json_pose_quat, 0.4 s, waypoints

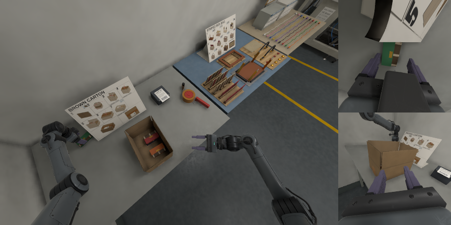R 389 -143 185, 8 98 -16, 94 -2 34, 50. L 447 608 67, 4 -2 -100, -62 -78 -1, 76. Base. Head 0 63. Camera 223 0 894, 45 0 -89, 0 -100 0
{"right": {"position": [0.389, -0.143, 0.185], "rotation": [0.349, -0.461, -0.607, -0.544], "gripper": 0.050}, "left": {"position": [0.447, 0.608, 0.067], "rotation": [0.001, 0.944, -0.328, 0.020], "gripper": 0.076}, "base": [0.000, 0.000, 0.000], "head": [-0.001, 1.101]}

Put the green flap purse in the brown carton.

{"right": {"position": [0.389, -0.143, 0.184], "rotation": [0.349, -0.461, -0.608, -0.544]}, "left": {"position": [0.454, 0.622, 0.065], "rotation": [-0.001, 0.946, -0.323, 0.000]}}
